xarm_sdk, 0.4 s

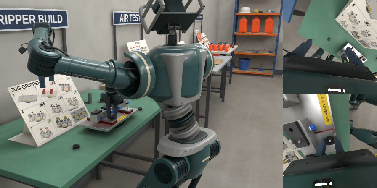R 357 60 82, -1 2 -100, -95 -32 0, 27. L 381 383 316, 0 0 -100, 71 -71 0, 110. Base. Camera -687 928 578, 67 -69 -27, -72 -69 0
right.set_servo_cartesian([356.6, 59.8, 82.4, -179.9, 1.4, -71.1])
right.set_gripper_position(208)
left.set_servo_cartesian([381.0, 383.0, 315.7, 179.8, 0.1, 45.0])
left.set_gripper_position(850)
base.move(0.0, 0.0, 0.0)

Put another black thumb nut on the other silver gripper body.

right.set_servo_cartesian([358.2, 58.2, 82.4, -179.9, 1.4, -47.0])
right.set_gripper_position(293)
left.set_servo_cartesian([381.2, 382.8, 315.8, 179.8, 0.1, 45.0])
